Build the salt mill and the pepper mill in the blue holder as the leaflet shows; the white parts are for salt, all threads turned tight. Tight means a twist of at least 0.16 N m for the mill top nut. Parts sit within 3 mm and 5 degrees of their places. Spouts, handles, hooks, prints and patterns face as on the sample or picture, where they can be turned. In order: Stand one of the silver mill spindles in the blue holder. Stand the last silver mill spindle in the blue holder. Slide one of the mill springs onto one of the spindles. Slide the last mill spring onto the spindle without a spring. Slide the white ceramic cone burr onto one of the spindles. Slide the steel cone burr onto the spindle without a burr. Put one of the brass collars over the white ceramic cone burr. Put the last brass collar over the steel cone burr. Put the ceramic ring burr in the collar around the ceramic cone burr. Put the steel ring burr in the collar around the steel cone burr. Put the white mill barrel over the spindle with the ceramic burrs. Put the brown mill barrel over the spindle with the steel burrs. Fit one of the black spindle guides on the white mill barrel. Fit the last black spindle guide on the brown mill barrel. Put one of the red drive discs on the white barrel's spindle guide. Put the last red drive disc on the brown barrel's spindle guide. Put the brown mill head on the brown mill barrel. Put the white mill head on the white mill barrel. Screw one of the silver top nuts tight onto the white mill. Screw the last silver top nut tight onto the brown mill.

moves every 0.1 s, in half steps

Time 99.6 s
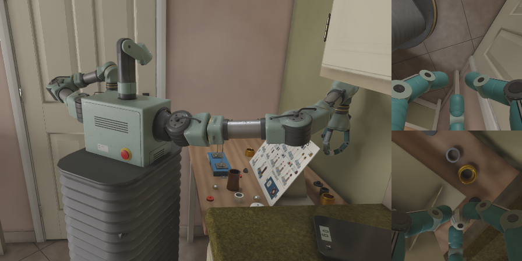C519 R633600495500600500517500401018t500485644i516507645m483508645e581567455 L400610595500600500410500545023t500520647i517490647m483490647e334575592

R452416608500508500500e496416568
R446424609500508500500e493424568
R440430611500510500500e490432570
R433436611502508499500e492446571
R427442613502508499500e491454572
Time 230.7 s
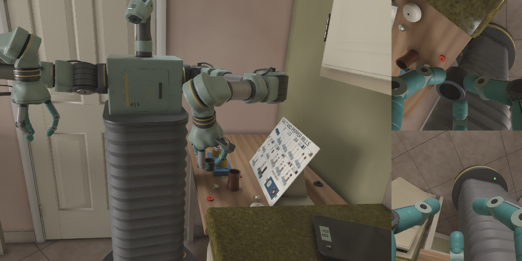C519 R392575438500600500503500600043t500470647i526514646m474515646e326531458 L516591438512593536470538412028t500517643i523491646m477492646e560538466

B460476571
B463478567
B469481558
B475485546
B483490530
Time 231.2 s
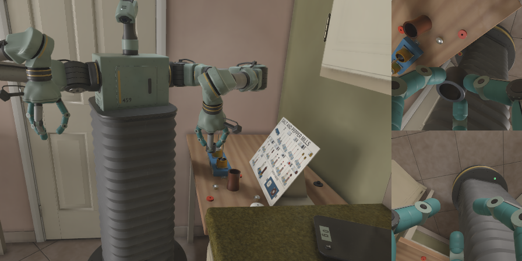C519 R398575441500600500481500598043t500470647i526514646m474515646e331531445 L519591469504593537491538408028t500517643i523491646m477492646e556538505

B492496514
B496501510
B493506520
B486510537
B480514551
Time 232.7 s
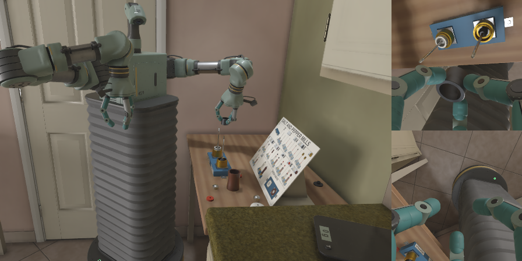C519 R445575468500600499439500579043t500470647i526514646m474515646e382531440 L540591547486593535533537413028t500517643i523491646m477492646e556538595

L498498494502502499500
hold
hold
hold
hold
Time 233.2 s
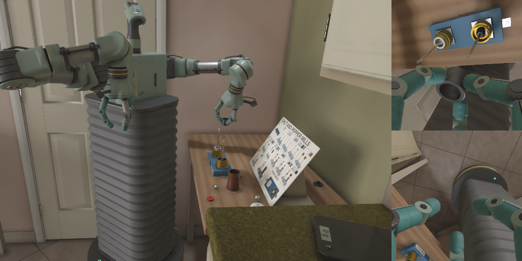C519 R444575466500600500439500579043t500470647i526514646m474515646e381531439 L540591545487593536532538413028t500517643i523491646m477492646e556538595

hold
hold
hold
L500508500
L500522500
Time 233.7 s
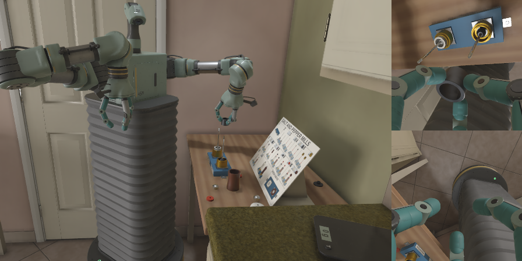C519 R444575466500600500439500579043t500470647i526514646m474515646e381531440 L540591545487593536533538413028t500517643i523491646m477492646e556538594

L500540500
L499550498
L498548497
L498538497
L499524498
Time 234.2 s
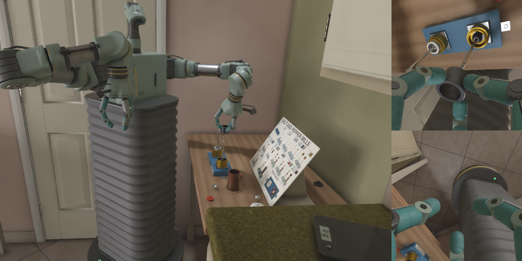C519 R444575467500600500439500579043t500470647i526514646m474515646e381531440 L540600544487592536533538413028t500517643i523491646m477492646e556544593

L499510503500500500500
hold
hold
hold
L499498503
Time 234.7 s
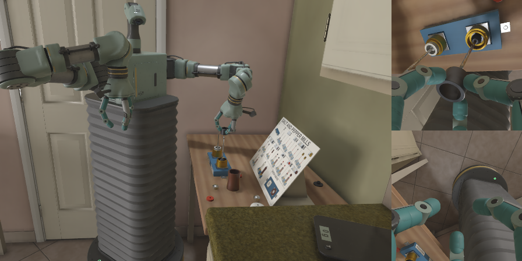C519 R444575467500600500439500579043t500470647i526514646m474515646e381531440 L540602544487592536533538413028t500517643i523491646m477492646e556545593

L499508503
L499524503
L499546506501500502500
L499566506
L499578503
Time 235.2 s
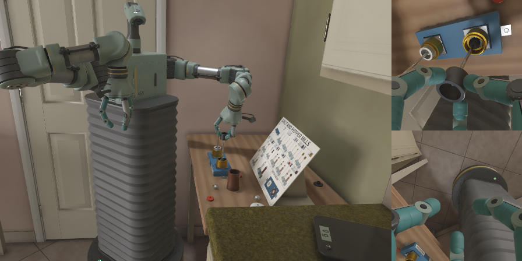C519 R444575467500600500439500579043t500470647i526514646m474515646e381531440 L540610544486592537532539414028t500517643i523491646m477492646e556550593

L499584503
L499584503e491566494
L499584503
L498576504
L498562504
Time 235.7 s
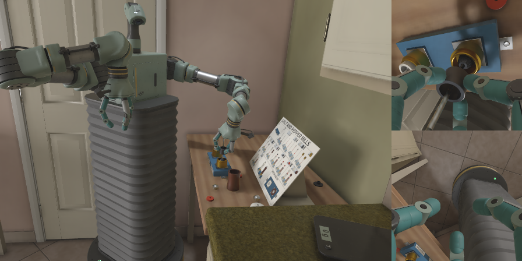C519 R444575467500600500439500579043t500470647i526514646m474515646e381531440 L540627544486592537532539414028t500517643i523491646m477492646e554562592

L498542504
hold
hold
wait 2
L499498503
L501502502
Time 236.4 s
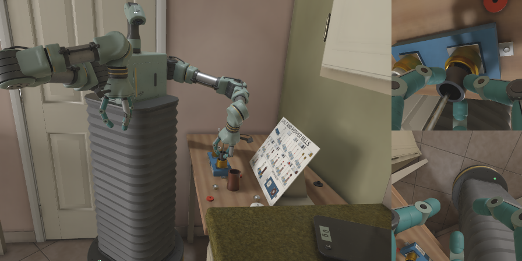C519 R444575467500600500439500579043t500470647i526514646m474515646e381531440 L540632544486592536532539414028t500517643i523491646m477492646e553566592

L501506502497500499500
L501510502
L499510503
L499512503
L499512503
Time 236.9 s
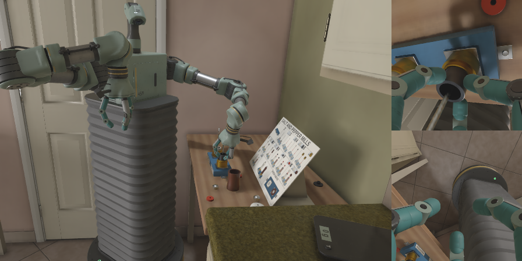C519 R444575467500600500439500579043t500470647i526514646m474515646e381531440 L540634544486593535532538413028t500517643i523491646m477492646e553567593

L499512503
L499512503
L499512503
L499512503
hold
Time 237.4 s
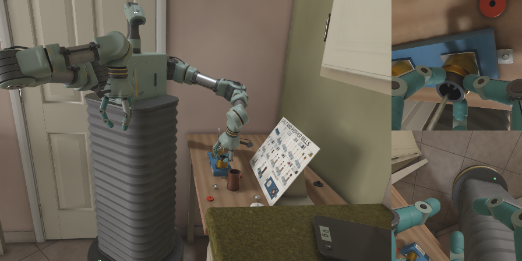C519 R444575467500600500439500579043t500470647i526514646m474515646e381531440 L540637544486592535532538413028t500517643i523491646m477492646e553569593

hold
hold
hold
L498500504t500502502i490502497m510502497
Lt500508503i496498499m503498499
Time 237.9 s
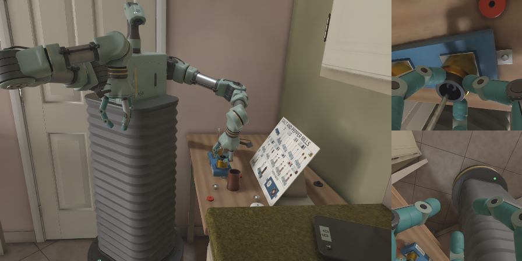C519 R444575467500600500439500579043t500470647i526514646m474515646e381531440 L540637544487593535532538413028t500516643i523491646m477492646e553569593

Lt500515504i503494501m496494501
Lt500516503i506493501m493492501
Li506493500m494492500
Li504496500m496495500
Li501499500m499498500
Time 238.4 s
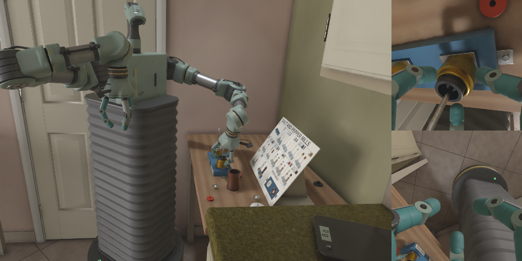C519 R444575467500600500439500579043t500470647i526514646m474515646e381531440 L540637544486592536532538413052t500533647i529483647m470483646e552570593

hold
L499484503
L499458503
L501424502
L501390502
L499370503
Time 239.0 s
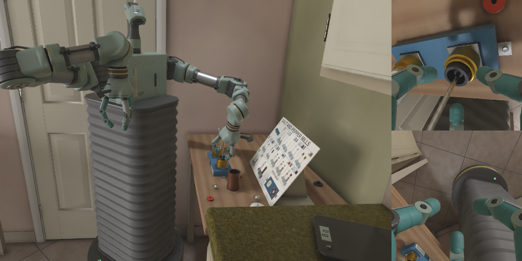C519 R444575467500600500439500579043t500470647i526514646m474515646e381531440 L540628544487593535532538413051t500534647i529483647m471483647e554563593

L498364504
L499378506e507420500
L500404510e504438499
L509434528500500500500e506462520
L523462555496500498500
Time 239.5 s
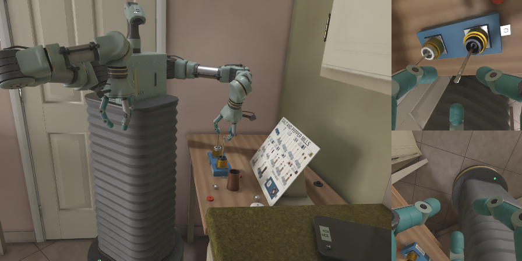C519 R444575467500600500439500579043t500470647i526514646m474515646e381531440 L540606545487593535532538413051t500534647i529483647m471483647e556548595

L541484586493500497500
L559500608488500496500
L572514620487500495500
L581520622484500494500
L587526617484500494500
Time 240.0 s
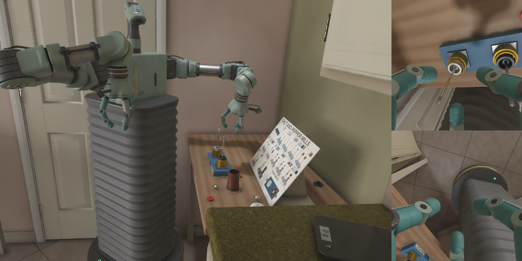C519 R444575467500600500439500579043t500470647i526514646m474515646e381531440 L552606565489595528533530411051t500534647i529483647m471483647e559547619

L593528611484500494500
L598530605484500494500
L602532600483500492500
L607534594483500492500
L611534589483500492500
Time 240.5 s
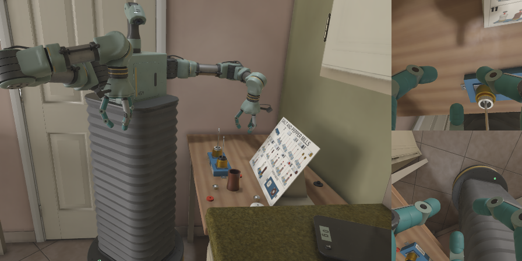C519 R444575467500600500439500579043t500470647i526514646m474515646e381531440 L572612585493598516534518408051t500534647i529483647m471483647e555549643

L616536581484500491500
L620538576484500491500
L622540569484500491500
L622542562484500494500
L622542555487500495500
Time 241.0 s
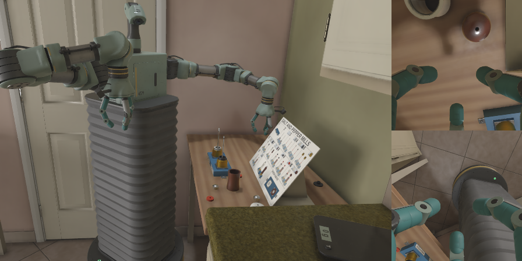C519 R444575467500600500439500579043t500470647i526514646m474515646e381531440 L597621600498600505535506406051t500534647i529483647m471483647e552553650

L620544544489500495500
L607542533
L585538522
L557530512
L529516504
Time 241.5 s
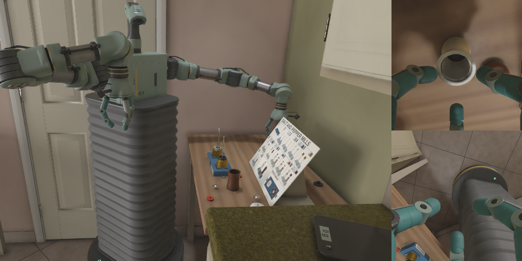C519 R444575467500600500439500579043t500470647i526514646m474515646e381531440 L618630607499600500535501406051t500534647i529483647m471483647e555558637

hold
hold
hold
hold
hold
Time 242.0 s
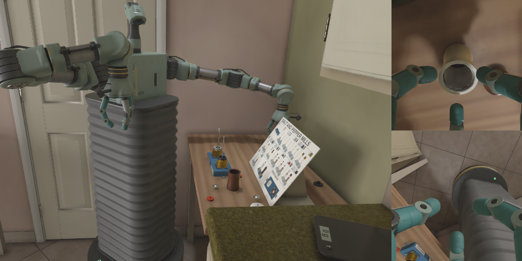C519 R444575467500600500439500579043t500470647i526514646m474515646e381531440 L620631607500600500535500406051t500534647i529483647m471483647e556559634

hold
hold
L494496499
L494496499
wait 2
L499508498499500498500t500503500i503498500m497499500
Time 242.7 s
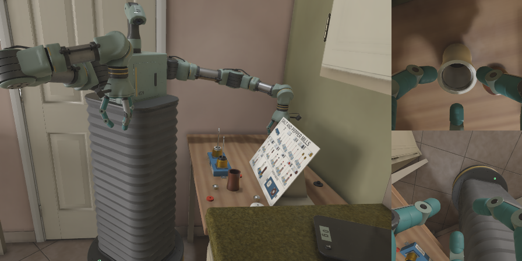C519 R444575467500600500439500579043t500470647i526514646m474515646e381531440 L620631607500600500535501406051t500534647i529483647m471483647e556559635

L499518498t500506500i505497500m495497500
L499528498
L498532501
L498530501
L497528502
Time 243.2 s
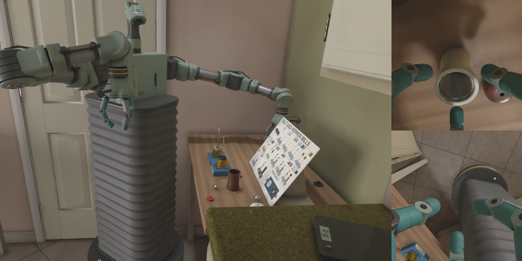C519 R444575467500600500439500579043t500470647i526514646m474515646e381531440 L620636606500600500535500406062t500539647i534480647m466480647e556562633

L497518499
hold
hold
hold
hold
Lt500495500i495503500m504503500
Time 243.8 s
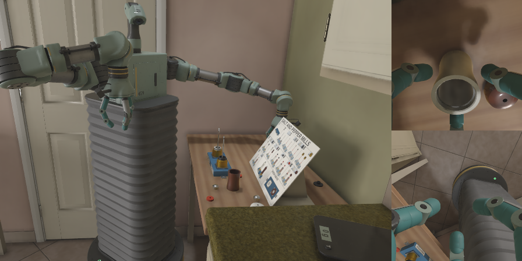C519 R444575467500600500439500579043t500470647i526514646m474515646e381531440 L620639606500600500535500406063t500539647i534480647m466480647e556563632

hold
Lt500495500i495503500m504503500
Lt500495500i495503500m504502500
Lt500495500i495503500m504502500
Lt500495500i495503500m504502500
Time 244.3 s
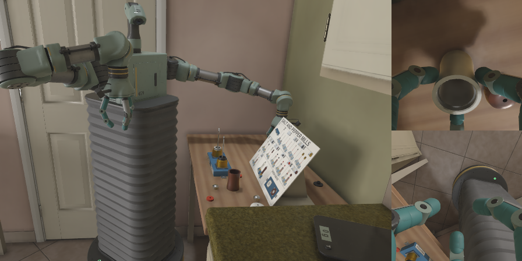C519 R444575467500600500439500579043t500470647i526514646m474515646e381531440 L620639606500600500535500406048t500531647i527485647m471484647e556563632

Lt500499500i498501500m501500500
Lt500494498i491505496m509505497
Lt500488495i483510492m517509493
Lt500483493i478512489m522512490
L496490501t500484494i480511491m521512491
L496478501
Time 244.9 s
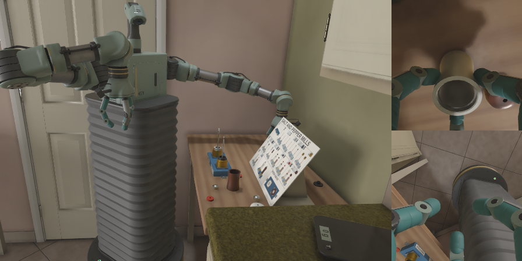C519 R444575467500600500439500579043t500470647i526514646m474515646e381531440 L620639606500600500535500406044t500530646i525485646m472484646e556563632

L490456500
L478434496
L457416486
L429408478e485458573
L406406469e484462572
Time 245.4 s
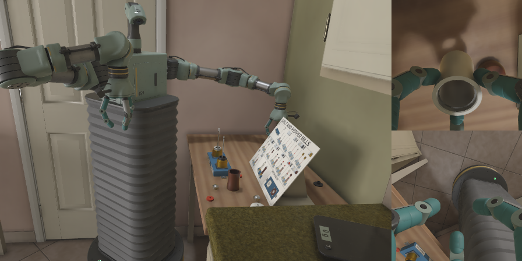C519 R444575467500600500439500579043t500470647i526514646m474515646e381531440 L615626604501600500535500406044t500530646i525485646m472484646e555556641

L393408464
L386412461
L383418459
L380426459
L377428458
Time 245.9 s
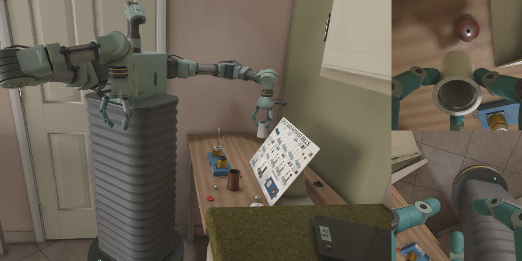C519 R444575467500600500439500579043t500470647i526514646m474515646e381531440 L593609596501600500535500406044t500530646i525485646m472484646e550550654

L377432458
L374434458
L373438456
L373440456
L372444454
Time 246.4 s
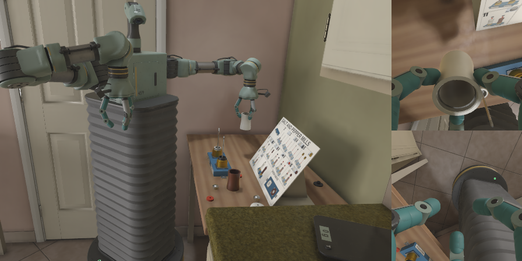C519 R444575467500600500439500579043t500470647i526514646m474515646e381531439 L568597587501600500535500406044t500530646i525485646m472484646e550545655

L370448455
L370458455
L371468457
L388484463
L414504474
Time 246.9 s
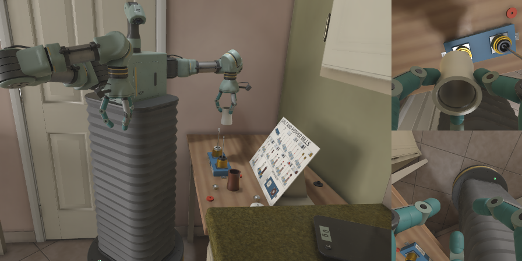C519 R444575467500600500439500579043t500470647i526514646m474515646e381531439 L542589578501600500535500406044t500530646i525485646m472484646e554543646

L445514484
L471512493
hold
hold
hold
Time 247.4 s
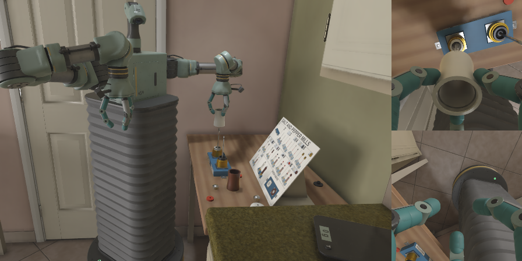C519 R444575467500600500439500579043t500470647i526514646m474515646e381531439 L535591576500600500535500406044t500530646i525485646m472484646e555545642

hold
hold
L499498503
L501498504
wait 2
L499498503
Lm520513491
hold
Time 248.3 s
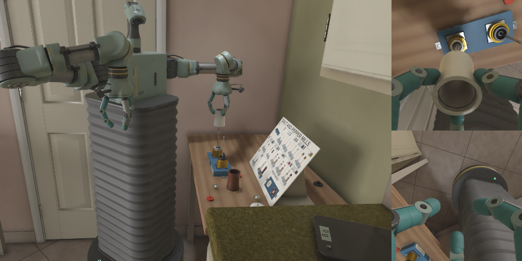C519 R444575467500600500439500579043t500470647i526514646m474515646e381531440 L536591576500600500535500406044t500530646i525485646m472484646e555545642

L498500501
L500516500
L500534500
L500554500
L499568503
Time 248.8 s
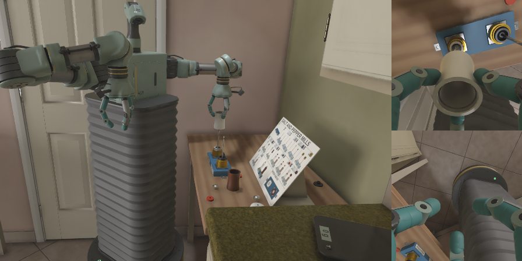C519 R444575467500600500439500579043t500470647i526514646m474515646e381531440 L536595576500600500535500406044t500530646i524486646m472484646e555548642

L499578503
L499582503
L497582502i483510492
L497578502
L497564502
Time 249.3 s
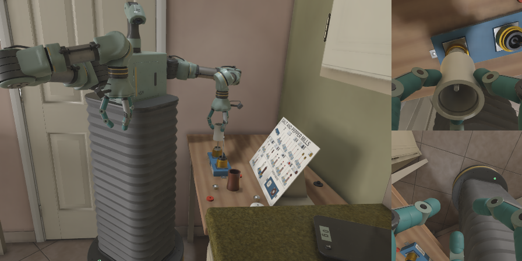C519 R444575467500600500439500579043t500470647i526514646m474515646e381531440 L536612576500600500535500406043t500530646i523486646m472484646e554557643

L498548501
L498528501
hold
hold
Lm520514491
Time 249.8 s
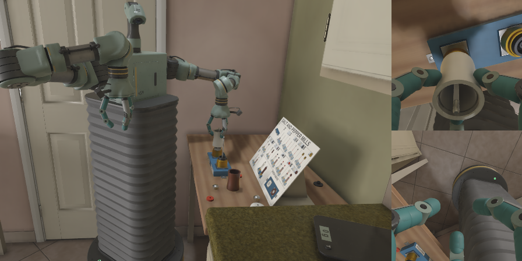C519 R444575467500600500439500579043t500470647i526514646m474515646e381531440 L536619576500600500535500406043t500530646i523486646m472484646e553561644

L499498503
hold
L499500503
L499504506
L499506506
L499510506
L499510503i484510493m519515491
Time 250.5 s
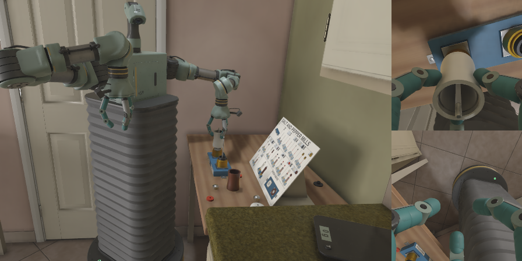C519 R444575467500600500439500579043t500470647i526514646m474515646e381531440 L536620576500600500535500406043t500530646i523486646m472484646e553562644

L499512503
L498512501
L498512501
L498512501
L498512501
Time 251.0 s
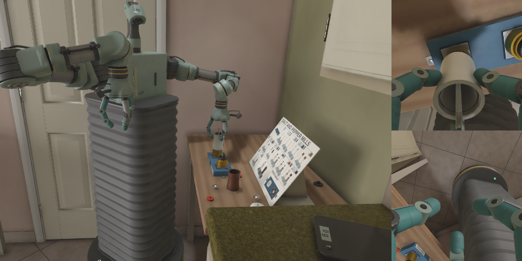C519 R444575467500600500439500579043t500470647i526514646m474515646e381531440 L536623576500600500535500406043t500530646i523486646m472485646e552563645

L498512501
L498512501
L499512503
L499512503
L499508503
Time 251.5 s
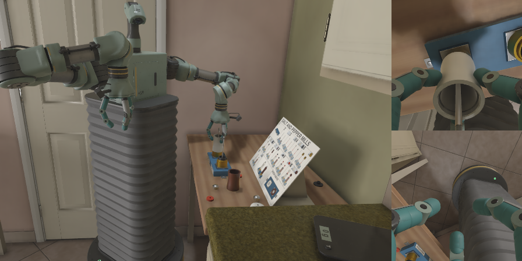C519 R444575467500600500439500579043t500470647i526514646m474515646e381531440 L536626576500600500535500406043t500530646i523486646m472485646e552565645

hold
Lt499484494i486510494m520515491
hold
hold
L499498503
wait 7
Lt499489496i491507496m515511494
Lt500497499i497502499m504503499
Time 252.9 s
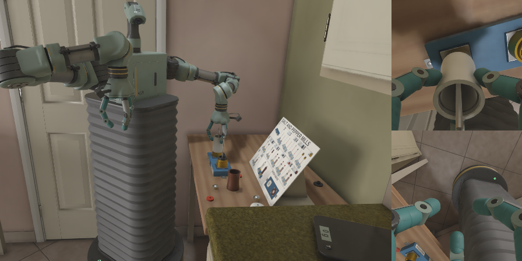C519 R444575467500600500439500579043t500470647i526514646m474515646e381531439 L536626576500600500535500406043t500530646i523486646m472485646e552565645

Lt500501500i501499500m499500500
Lt500502500i502499500m498499500
Lt500503500i503498500m497498500
Lt500504500i504497500m497498500
L498498501t500506500i508495500m495496500
Lm497498500
hold
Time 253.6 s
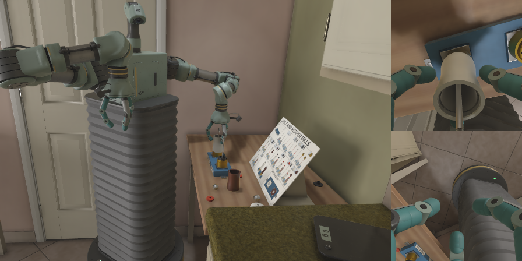C519 R444575467500600500439500579043t500470647i526514646m474515646e381531439 L536626576500600500535500406060t500538646i531481646m466481646e552565645

Lm500499500
L498492501i502500500
L498472501
L498446501
L499412503
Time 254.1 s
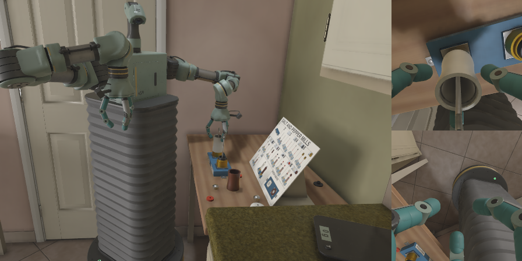C519 R444575467500600500439500579043t500470647i526514646m474515646e381531440 L536621576500600500535500406062t500539646i534481646m466480646e552563645

L498392501
L500394490
L502412472
L509440438
L515466408
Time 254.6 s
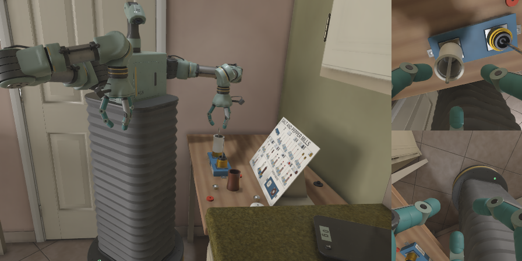C519 R444575467500600500439500579043t500470647i526514646m474515646e381531439 L537604570500600500535500406062t500539646i534481646m466480646e555553640

L519492383
L520512370
L521526364
L521536367
L520544370
